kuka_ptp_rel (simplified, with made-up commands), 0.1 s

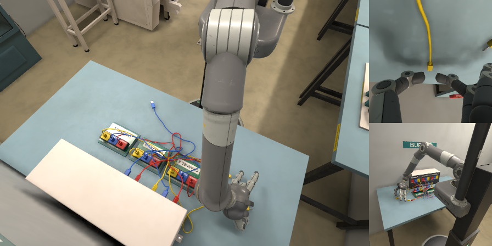R joints -11 73 8 77 -125 -50 -20, 595 319 33, -20 54 -82, -97 -23 8, 22, tips 0 -24 158, 30 122 159, 0 22 160, -30 123 159. Torso joints 968. Base. Camera 778 135 839, -44 -20 -87, -43 90 1

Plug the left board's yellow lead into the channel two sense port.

PTP_REL {A1 0.30, A2 1.55, A3 0.16, A4 -1.52, A5 0.28, A6 -0.84, A7 -0.26}
GRIP(22.6)
